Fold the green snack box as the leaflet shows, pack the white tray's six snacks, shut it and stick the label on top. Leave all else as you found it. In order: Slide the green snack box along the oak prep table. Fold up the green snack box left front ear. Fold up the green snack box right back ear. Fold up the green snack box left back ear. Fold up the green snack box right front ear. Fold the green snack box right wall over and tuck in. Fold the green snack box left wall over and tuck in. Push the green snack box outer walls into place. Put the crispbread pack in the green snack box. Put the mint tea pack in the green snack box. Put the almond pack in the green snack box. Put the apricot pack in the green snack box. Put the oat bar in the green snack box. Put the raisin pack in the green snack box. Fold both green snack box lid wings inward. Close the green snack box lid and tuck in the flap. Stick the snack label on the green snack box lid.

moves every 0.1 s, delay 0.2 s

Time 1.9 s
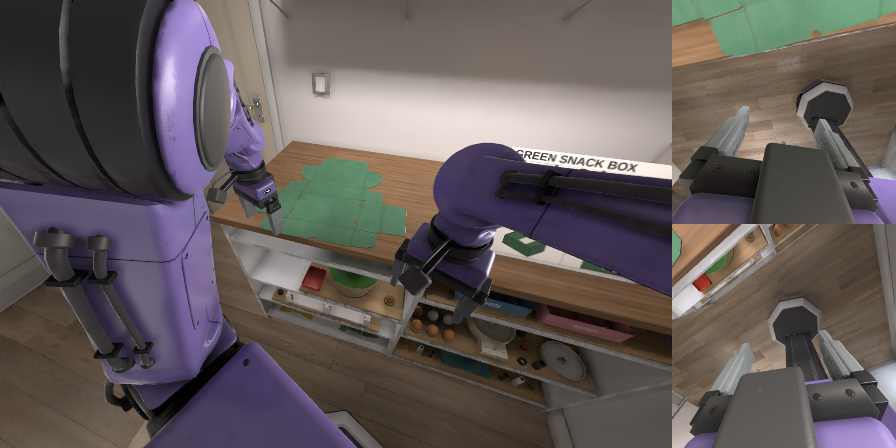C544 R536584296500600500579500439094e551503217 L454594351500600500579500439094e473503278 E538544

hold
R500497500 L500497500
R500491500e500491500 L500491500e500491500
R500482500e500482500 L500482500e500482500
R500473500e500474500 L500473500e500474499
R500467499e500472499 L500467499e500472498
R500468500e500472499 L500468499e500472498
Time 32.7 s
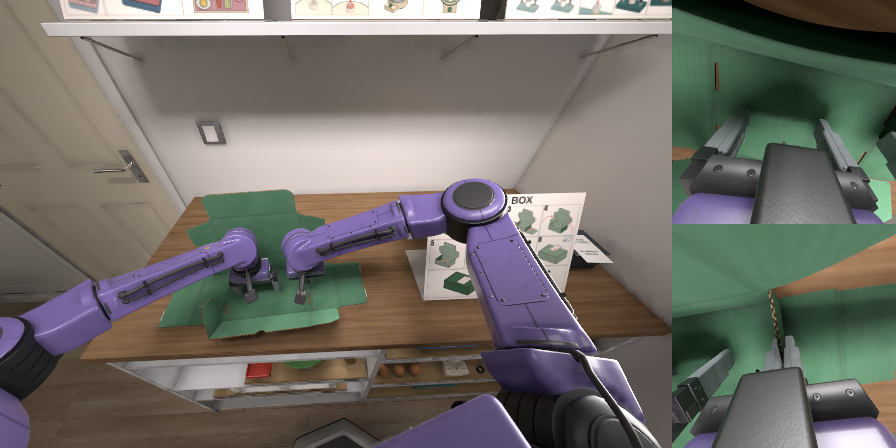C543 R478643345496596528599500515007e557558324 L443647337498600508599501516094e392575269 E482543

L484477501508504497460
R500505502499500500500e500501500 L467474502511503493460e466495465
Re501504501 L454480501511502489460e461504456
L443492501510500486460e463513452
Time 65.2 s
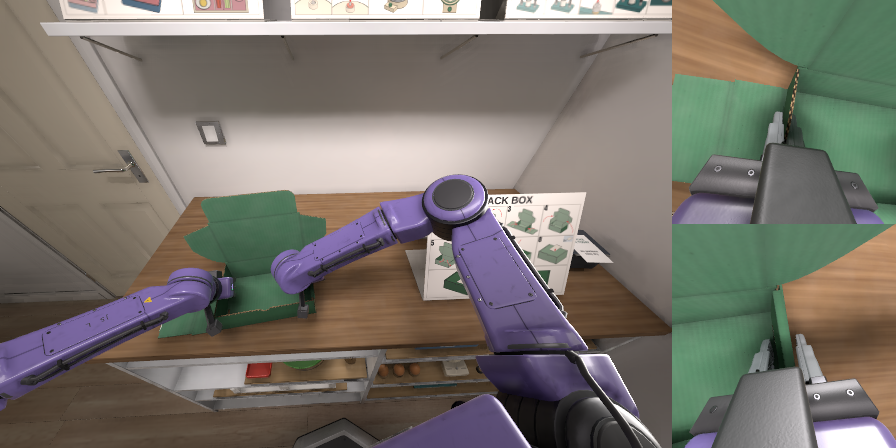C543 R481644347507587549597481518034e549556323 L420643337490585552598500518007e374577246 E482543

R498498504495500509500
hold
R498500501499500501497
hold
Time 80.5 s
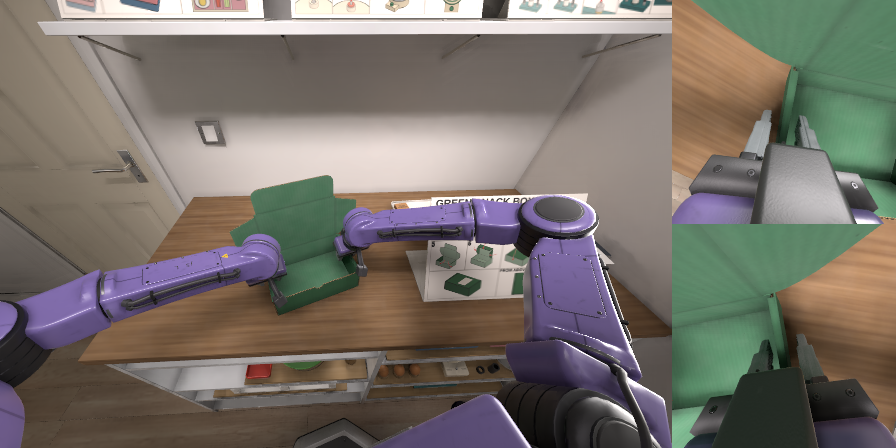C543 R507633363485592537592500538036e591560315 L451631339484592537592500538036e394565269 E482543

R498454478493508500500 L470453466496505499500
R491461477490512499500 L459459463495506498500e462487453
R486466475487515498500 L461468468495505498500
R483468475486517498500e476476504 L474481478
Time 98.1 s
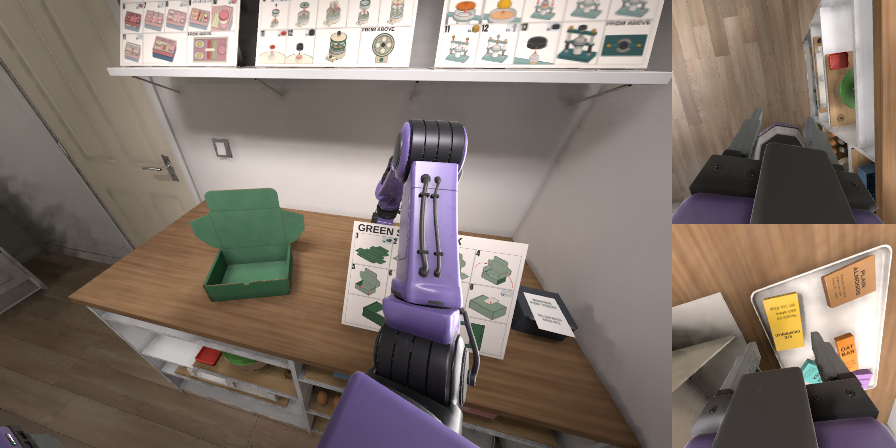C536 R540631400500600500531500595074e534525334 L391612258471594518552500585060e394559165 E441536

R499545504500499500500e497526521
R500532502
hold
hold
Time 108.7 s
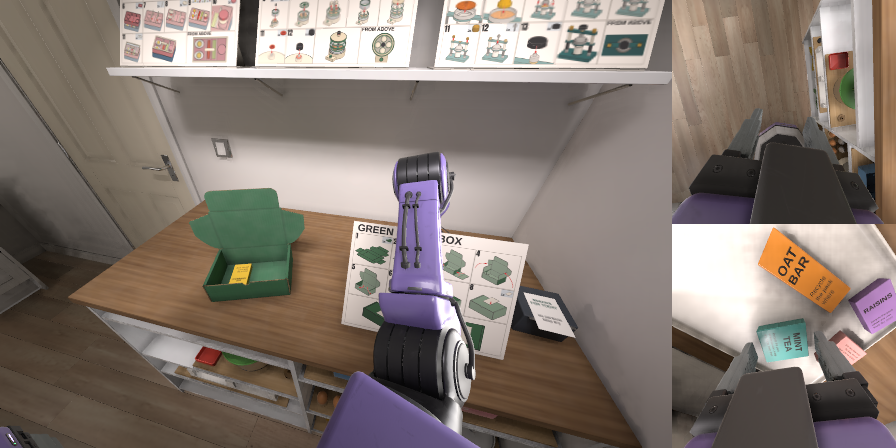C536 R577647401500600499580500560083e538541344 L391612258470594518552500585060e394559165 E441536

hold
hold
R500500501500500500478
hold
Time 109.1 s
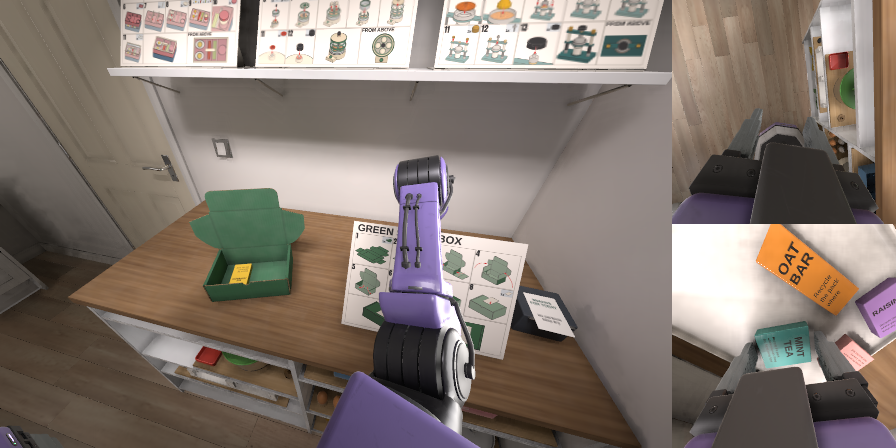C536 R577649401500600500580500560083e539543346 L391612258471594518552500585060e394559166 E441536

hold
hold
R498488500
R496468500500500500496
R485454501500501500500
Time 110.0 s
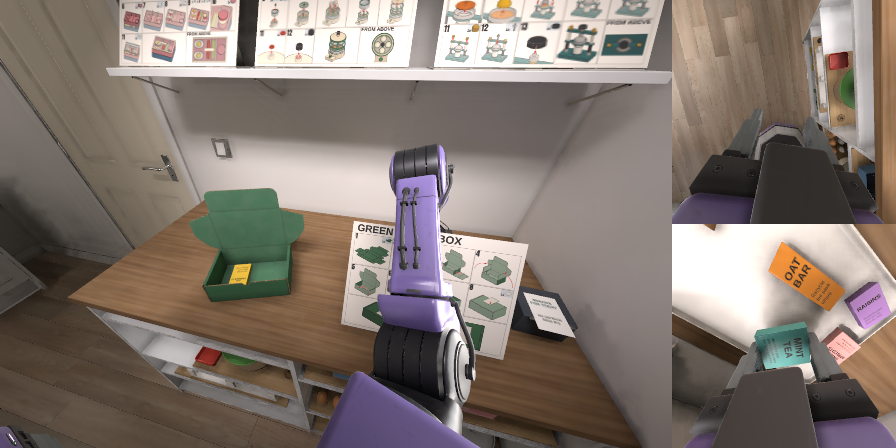C536 R573638402500600500581500559064e535536342 L391612258470594518552500585060e393559165 E441536

R434479506499507500500e459488489
R433479506499507501500e462490488
R433478506500507501500
R433479505500507501500
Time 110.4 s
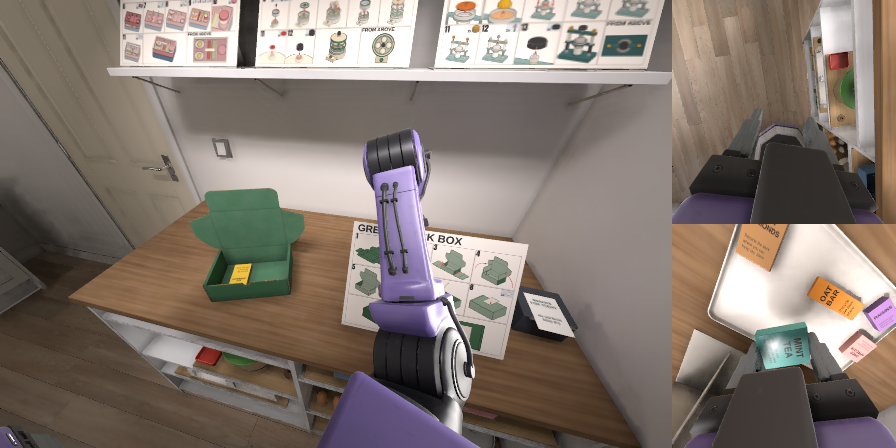C536 R550628404501600500585499552064e519529337 L391612258470594518552500585060e394559165 E441536

R433479505500507500500
R433479505500507500500
R433479506500507500500
R433480503500507501500
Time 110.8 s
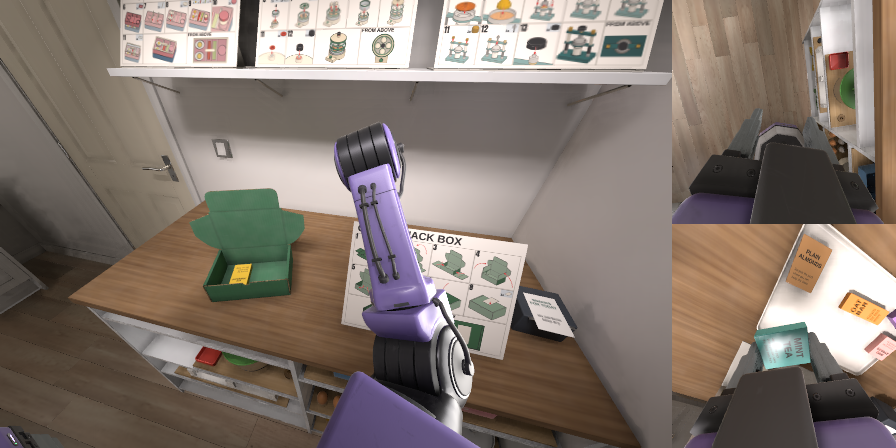C536 R528621406501600500589499545064e507527333 L391612258470594518552500585060e394559166 E441536

R434483497500507501500e471501485
R436489486500507501500
R439496474500507500500
R443503463500508500500
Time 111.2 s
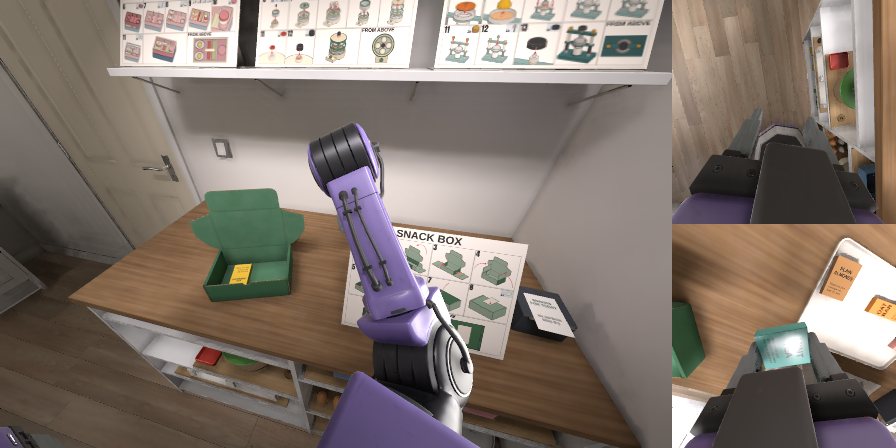C536 R509615406500600500592499538064e501527329 L391612258470594518552500585060e394559165 E441536

R448508456500508500500
R449512456499508501500e471496466
R446513460499507501500
R441514469499507500500
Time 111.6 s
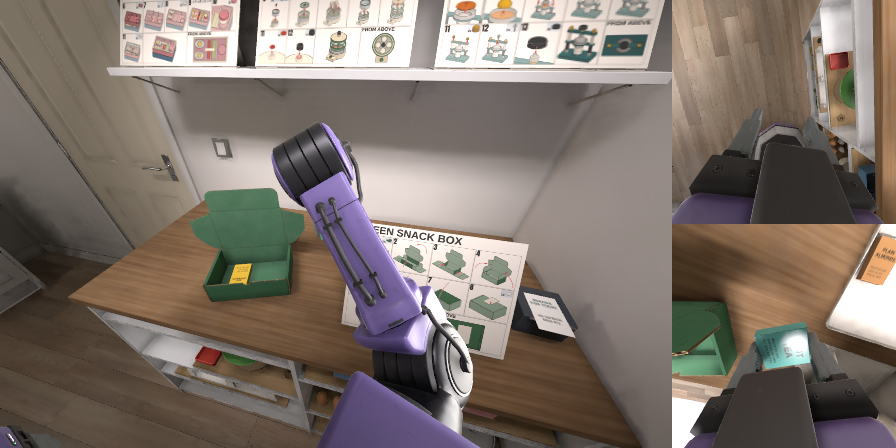C536 R490615397501600501595499530064e491525320 L391612258471594518552500585060e394559166 E441536

R436514478499507500500
R433513485500507500500
R432513489500507501500
R432512490500507501500e477524495
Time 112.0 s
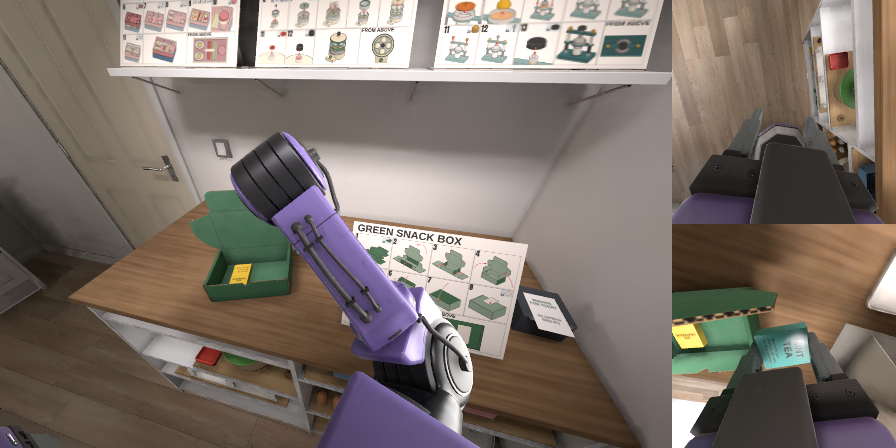C536 R471619385501600500598499522064e481527311 L391612258470594518552500585060e394559166 E441536

R432512491500507501500
R443510492500505500500
R464506495
R484503498
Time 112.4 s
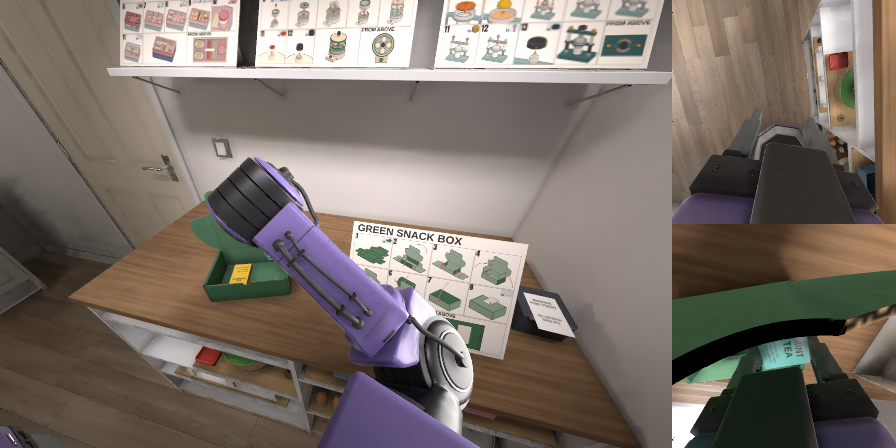C536 R447624381501600500599499513064e472536309 L391612258470594518552500585060e394559166 E441536

hold
hold
hold
R500519499
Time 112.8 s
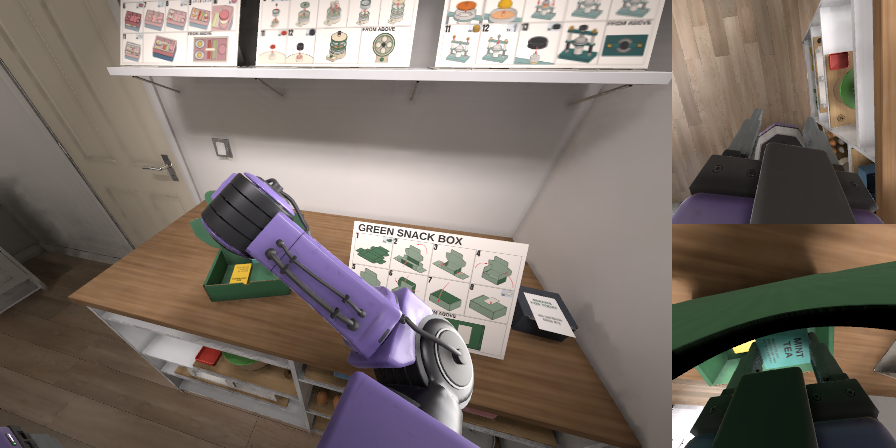C536 R440625380501600500599499512064e471538309 L391612258471594518552500585060e394559165 E441536

R500539497
R501556496
R501559496e488527507
R502550498e490525506
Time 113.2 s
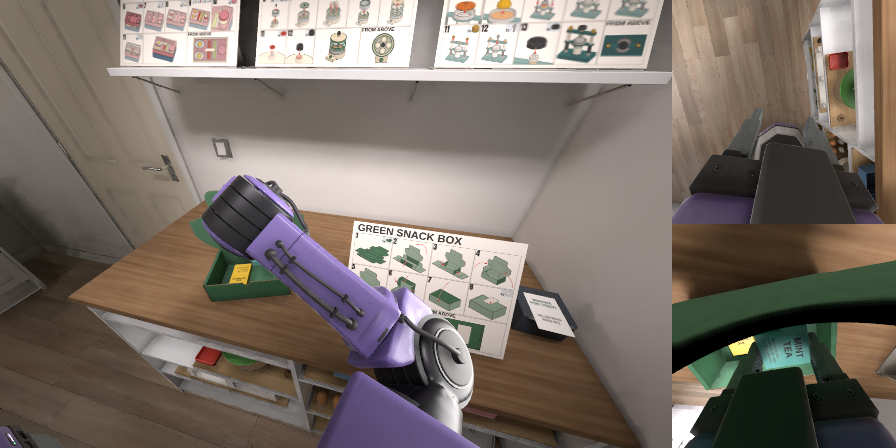C536 R440629380501600500599499512064e470540311 L391612258471594518552500585060e394559166 E441536

R501537498
R501521499
hold
hold
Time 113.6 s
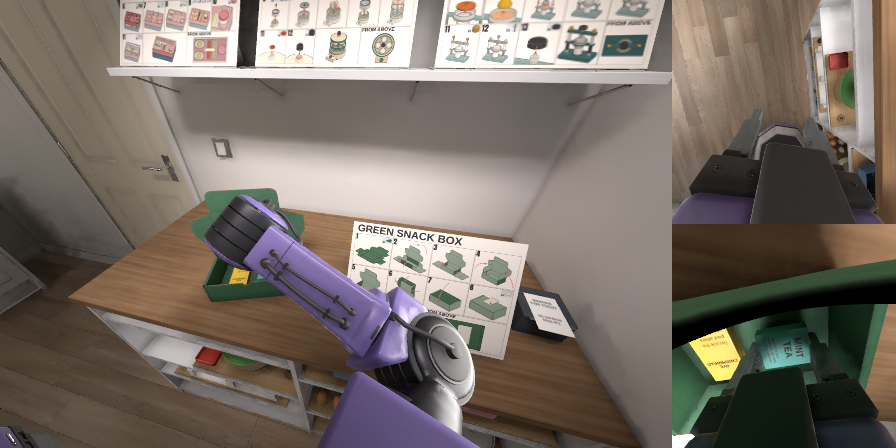C536 R441647379501600499599499512064e467548313 L391612258471594518552500585060e394559165 E441536

hold
R500501500
hold
R500501500500500500514
R500501500500500500513
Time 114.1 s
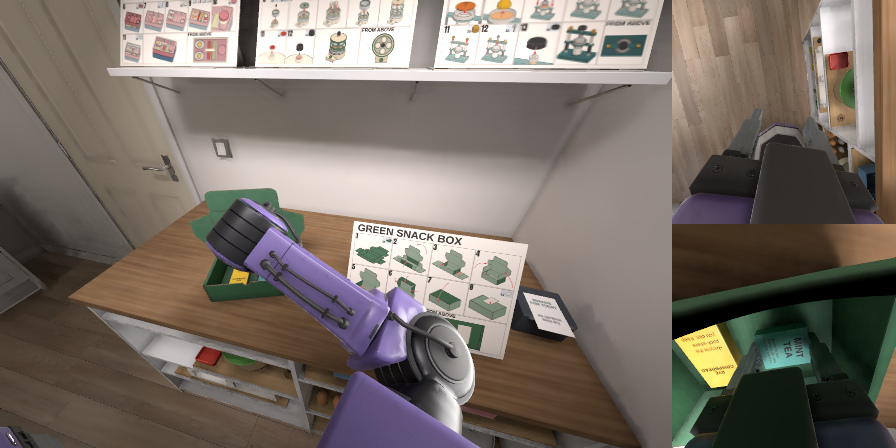C536 R441649379500600500599500512064e467549313 L391612258471594518552500585060e394559166 E441536

hold
hold
R500487500
R500464500
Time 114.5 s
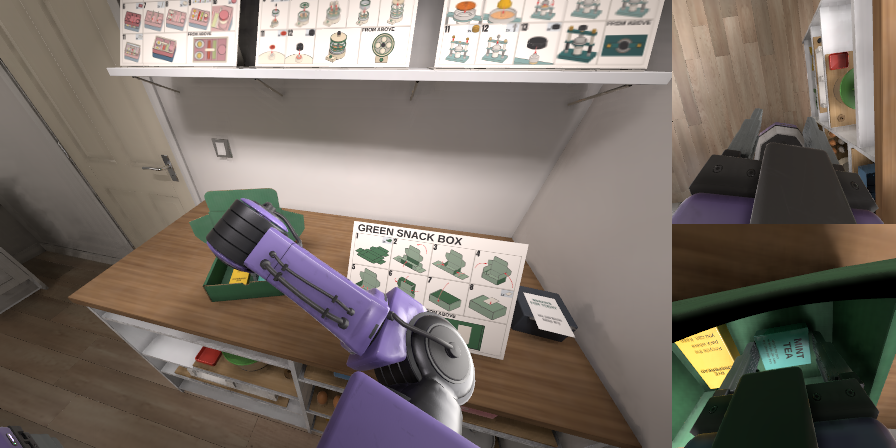C536 R441649379500600500599500512077e467549313 L391612258471594518552500585060e394559165 E441536

R503443500
R510432500e513463484
R523434500501501500500
R537441502502502500500
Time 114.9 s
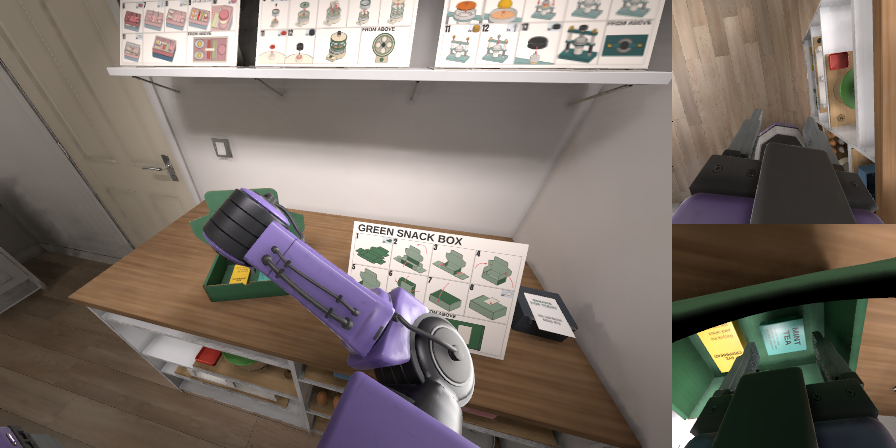C536 R441638379500600500599500512077e468544311 L391612258471594518552500585060e394559165 E441536

R550449503502503500500
R559456504502504499500
R564461504502504499491e522470486
R566464505502504499500e522474489
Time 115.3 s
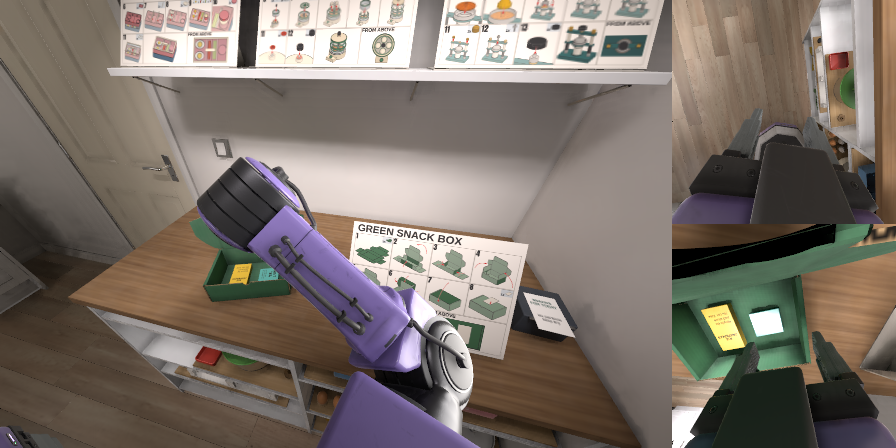C536 R455617380500600503600500509077e476529305 L391612258471594518552500585060e394559166 E441536

R564476511502504499500e520482498
R561494522502504500500e517492514
R557513533502505500500
R553525542503505500500
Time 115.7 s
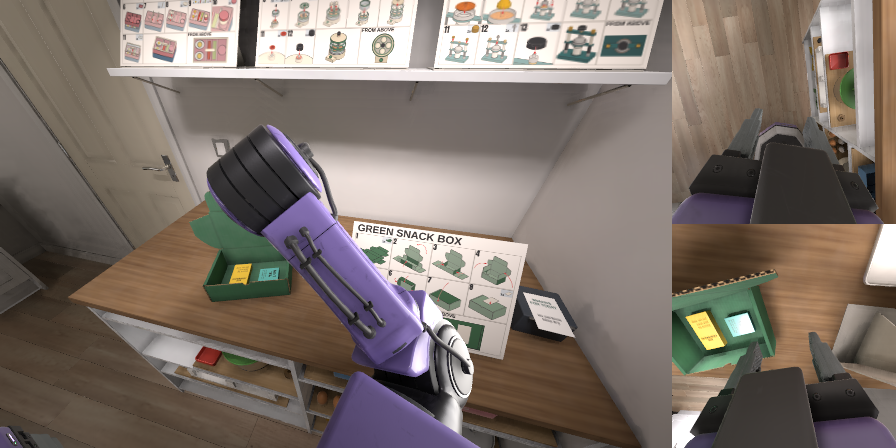C536 R473608383500600505600500505068e481522302 L391612258471594518552500585060e394559166 E441536

R551529546503504499500
R553527546503504499500
R555522546503504499500
R557519545504504500500e524519543
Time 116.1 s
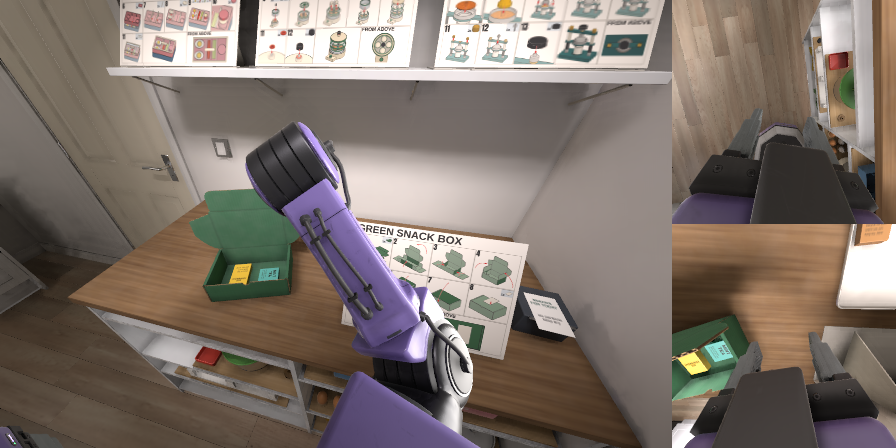C536 R490615395500600507600500500068e486524313 L391612258471594518552500585060e394559165 E441536

R558518546504504500500e526522542
R558518546504504500500
R558518546503504499500
R557518545503504499500
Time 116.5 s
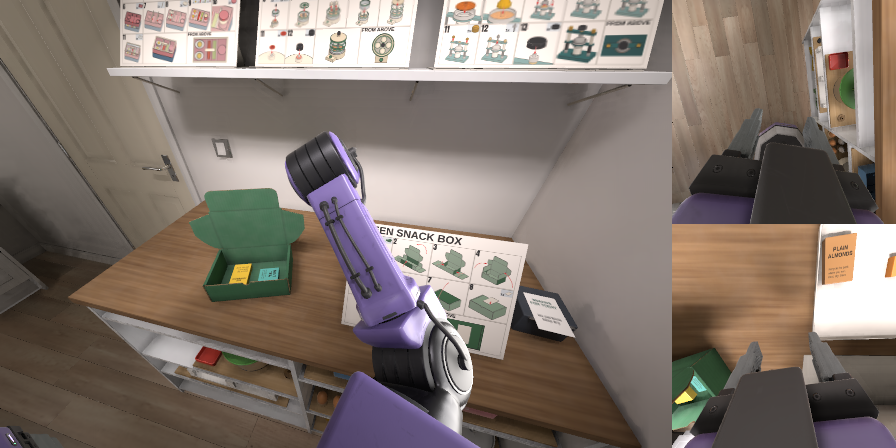C536 R508622410500599510600500496068e494530328 L391612258470594518552500585060e394559165 E441536

R557518545504503499500
R557518545504503500500
R548515538504503500500
R532509524
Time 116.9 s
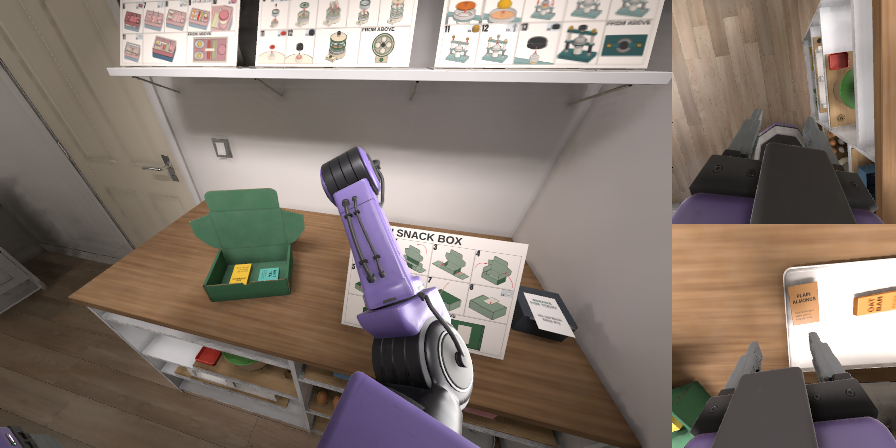C536 R526628425501599513600500492068e506539341 L391612258471594518552500585060e394559165 E441536

hold
L499500499
hold
hold
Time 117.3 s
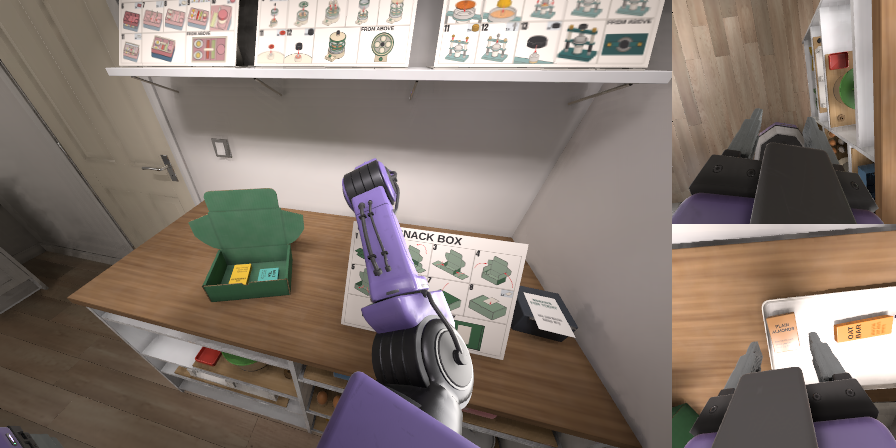C536 R536631432501599515599500489068e515548348 L391612258470594518552500585060e393559165 E441536

R499523501500499500500e497514505
R498544501500498500500
R498550500
R499539500500498500500
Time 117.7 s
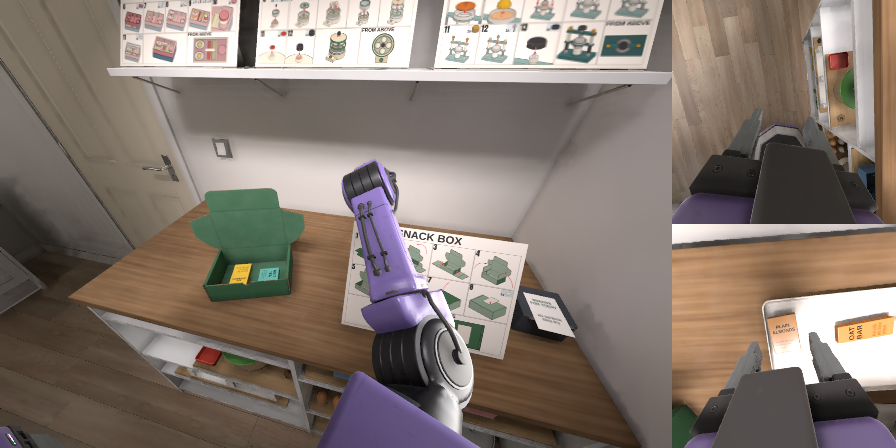C536 R536636433502599515600500490068e515551349 L391612258470594518552500585060e394559166 E441536

R499521500
hold
hold
hold
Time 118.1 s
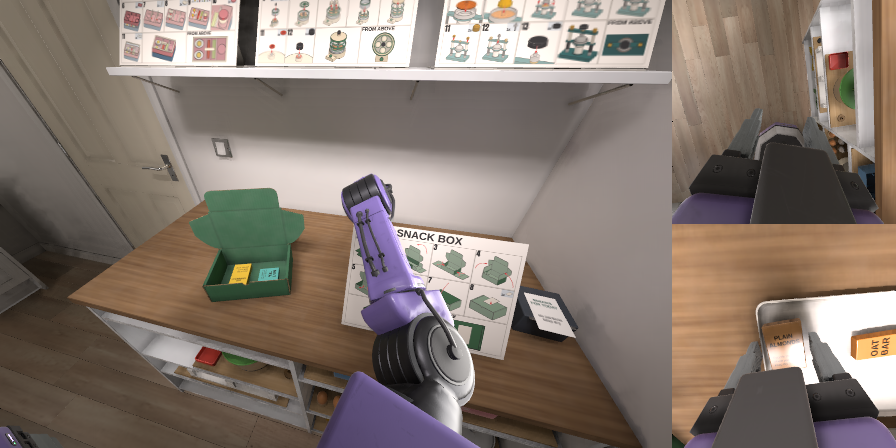C536 R536646433502599515600500492068e515556351 L391612258471594518552500585060e394559165 E441536

R500500500500500500478
hold
hold
hold
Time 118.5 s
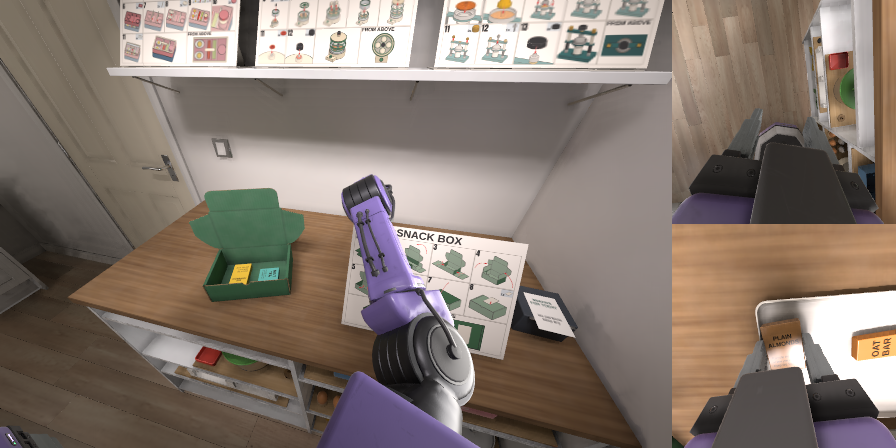C536 R536646433502599515600500492051e515556351 L391612258471594518552500585060e394559165 E441536

R500496499
R498478498
R493458496
R479451486500499500500
R464456475500498500500
R452466467e461460469
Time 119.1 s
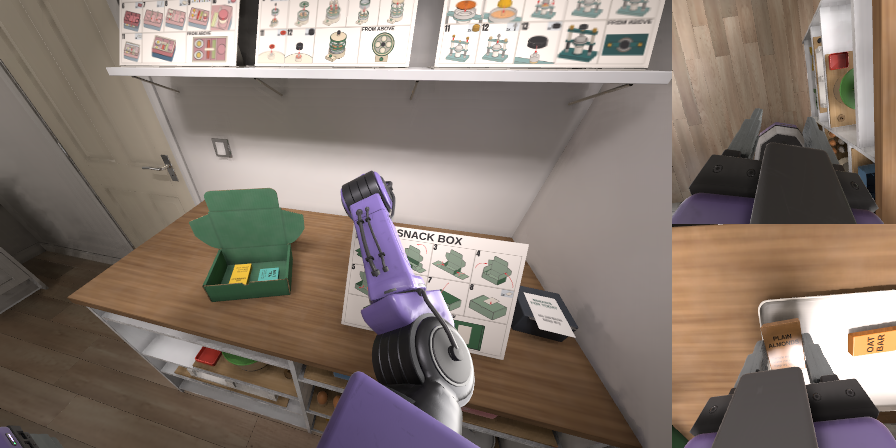C536 R535641432501599516600500492051e515553349 L391612258470594518552500585060e394559165 E441536

R446473463499497500500
R444477461499497500500
R445480459499497500500
R447484455499497500500
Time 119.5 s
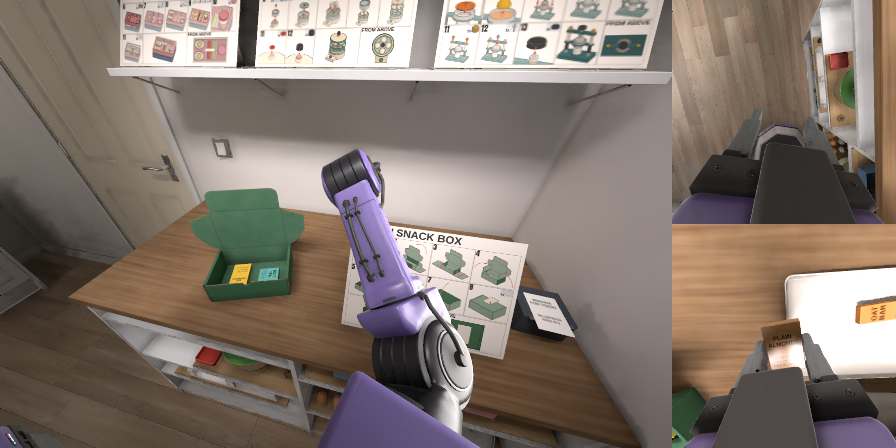C536 R522629424501599516600500494051e504539341 L391612258470594518552500585060e394559166 E441536

R449488451499497500500e467477456
R452493446499497500500
R454496444499497500500
R454499444499497500500
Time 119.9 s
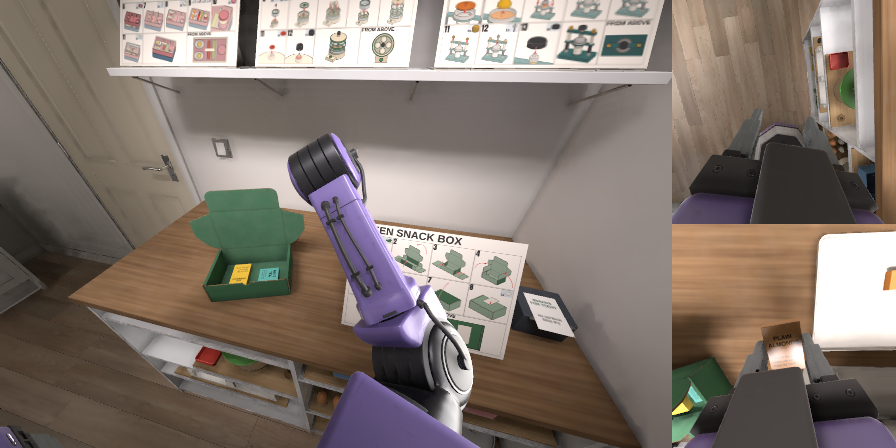C536 R505623410500599516600500497051e493530327 L391612258471594518552500585060e394559166 E441536

R451500448499497500500
R445501456499497500500e475498458
R439501465499497500500
R433502476499497500500
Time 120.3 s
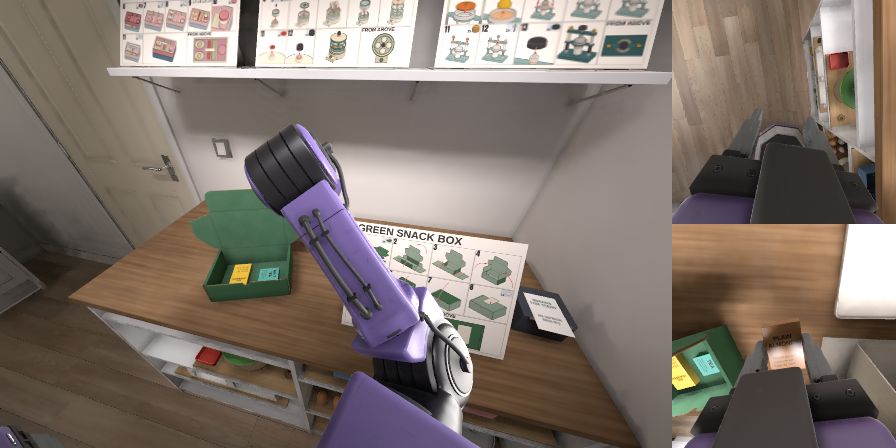C536 R488622391500599516600500501051e483524308 L391612258471594518552500585060e394559166 E441536

R430502484499496500500
R429502489
R429501490500497500500e485514494
R429501490500497500500e487514498
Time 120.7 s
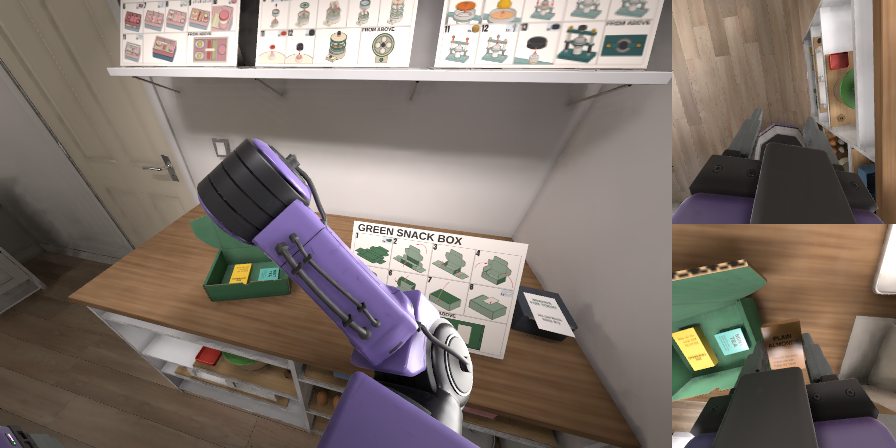C536 R470622383500599516600500504051e477526302 L391612258471594518552500585060e394559166 E441536

R429501490500497501500e491512504
R429500491500497501500e489516506
R429500492500497501500
R429500492500497501500
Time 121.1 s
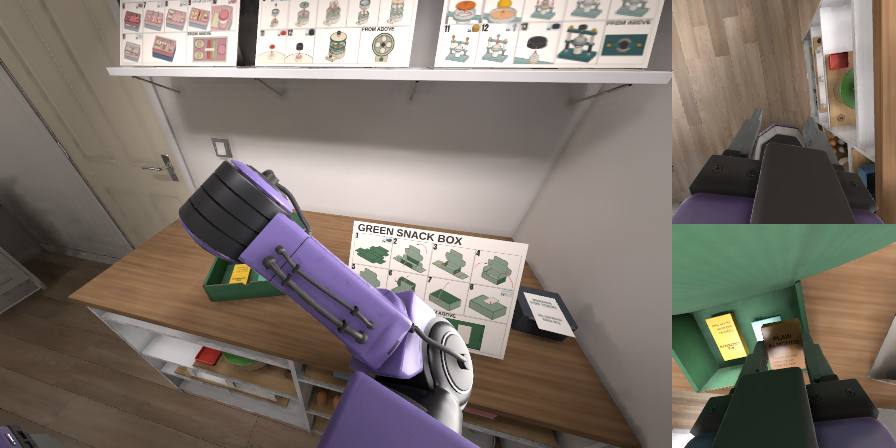C536 R444622379500599515600499507051e472532301 L391612258470594518552500585060e394559166 E441536

R433501492501497501500
R451501493
hold
R491499499500499501500
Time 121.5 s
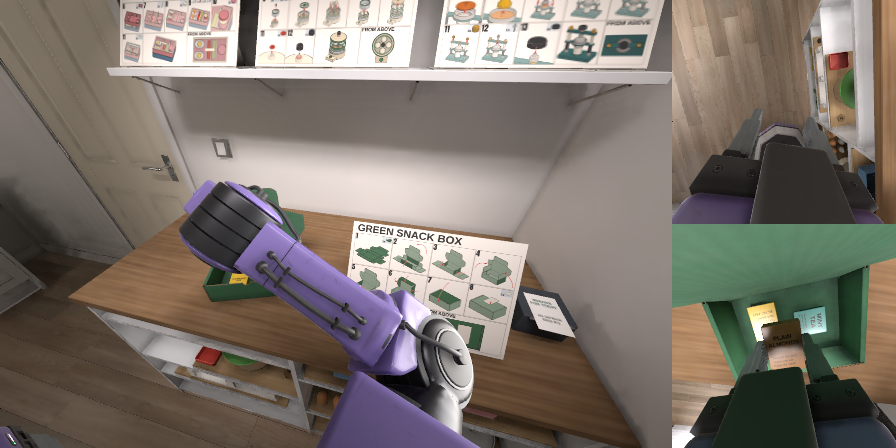C536 R421622377499599515599499511051e467541304 L391612258470594518552500585060e394559165 E441536

R499499500
hold
hold
R500515500
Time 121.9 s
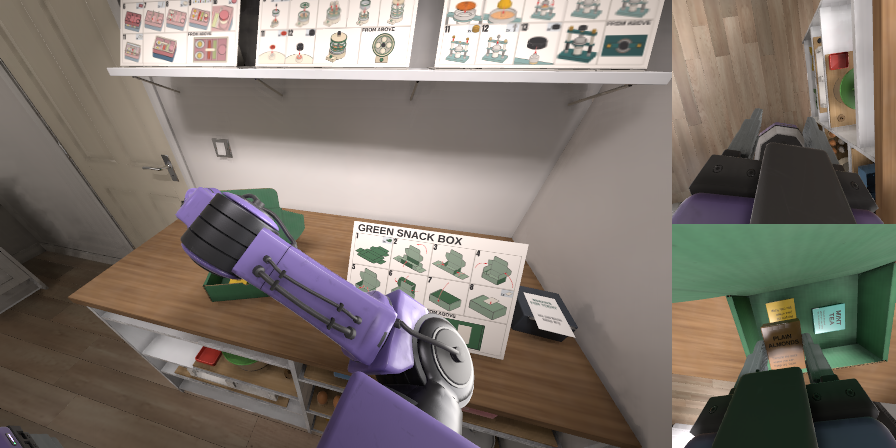C536 R417622376498599516599500512051e466542304 L391612258471594518552500585060e394559166 E441536

R500529500
R500542500
R500544501
R500540500
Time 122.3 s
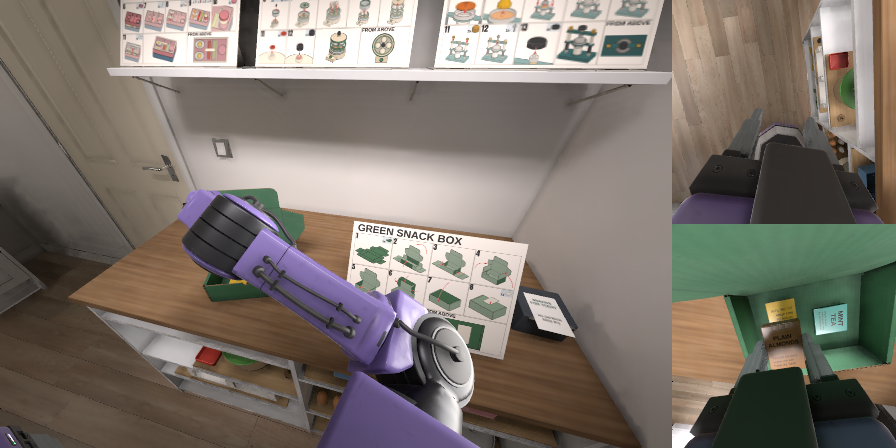C536 R417626376498599515599500512051e466543305 L391612258471594518552500585060e394559166 E441536

R501531500
R501519500
hold
R500503500
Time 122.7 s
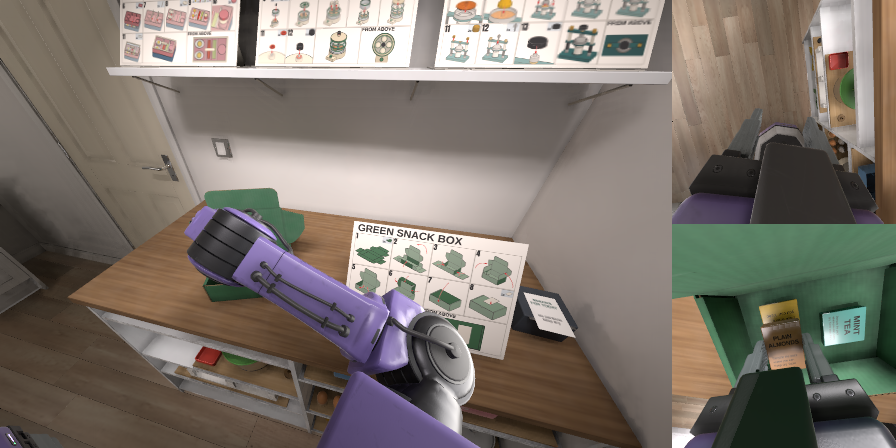C536 R417639376498599515599500512051e464550307 L391612258471594518552500585060e394559165 E441536

hold
hold
R500500499500500500514
R500500499500500500512
hold
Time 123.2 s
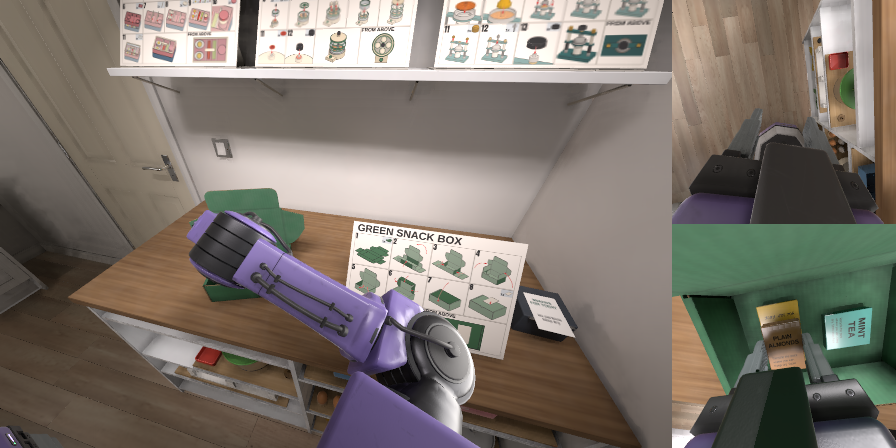C536 R417641376498599516599500512051e463551307 L391612258471594518552500585060e394559166 E441536

R500500500
R500496500
R501477501
R505456502e506478491
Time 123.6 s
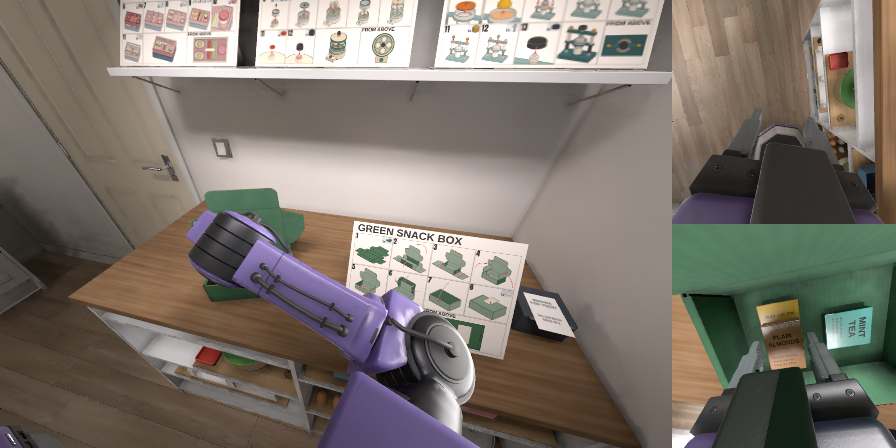C536 R417641376498599515599500512063e463551307 L391612258471594518552500585060e394559166 E441536

R522449505500501500500
R541456507499502500500
R559472510498503500500
R568483513498503500500
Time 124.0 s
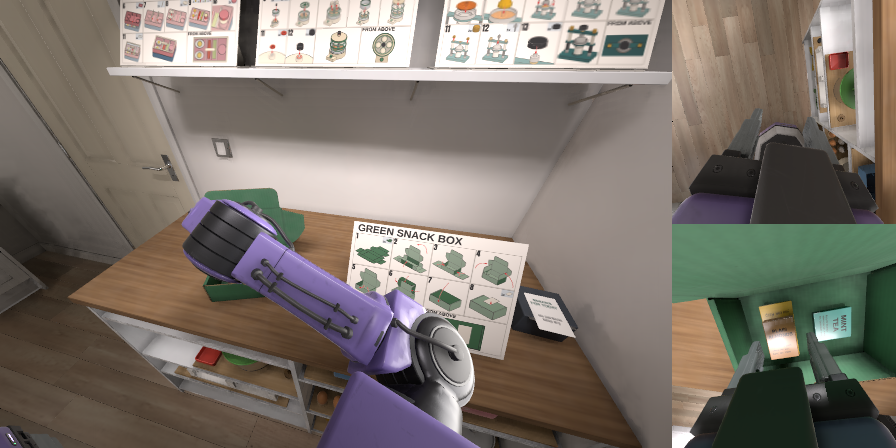C536 R420629377498599516599500511063e465545305 L391612258471594518552500585060e394559166 E441536

R572491515498503499500
R573493515498504499503
R573494514498504499500
R574493513498504499500e524480510
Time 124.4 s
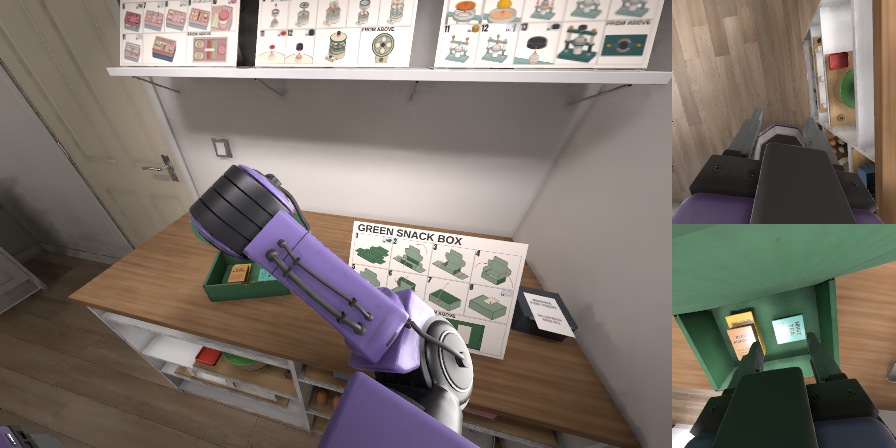C536 R441623381498599514600501508063e472533304 L391612258471594518552500585060e394559165 E441536

R574494513498503500500e525482512
R574494514498503500500
R572495516498503500500
R571496519498504499500
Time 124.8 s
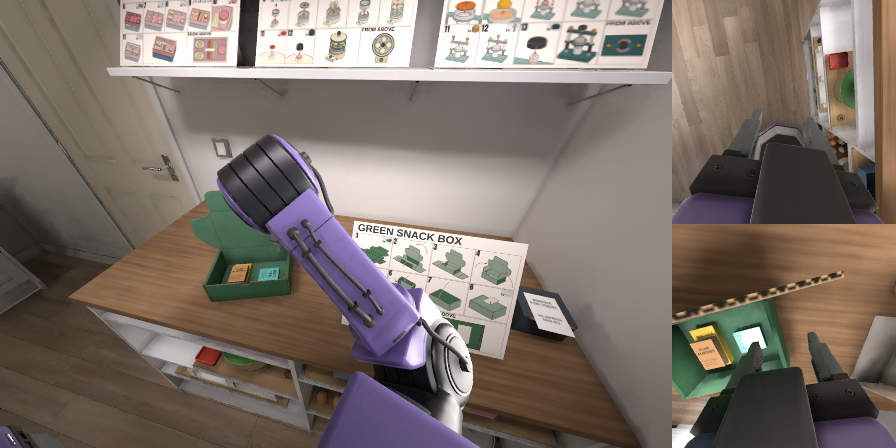C536 R465621386499599512600501504066e480526308 L391612258471594518552500585060e394559166 E441536

R568501525498504499500
R565506532498504499500
R559512541498503500500
R555516547498503500500e525523546
